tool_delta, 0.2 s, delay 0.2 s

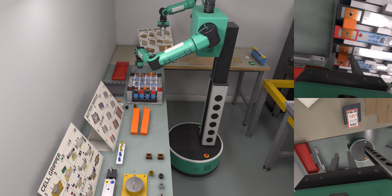R 164 706 2236, 1 100 0, 100 -1 -4, 26. L -45 933 1825, 1 100 -1, -3 -1 -100, 45. Base. Camera 1056, 1 55 84, 100 -1 0

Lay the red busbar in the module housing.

R500500500 L500500495500500500496 B500500500
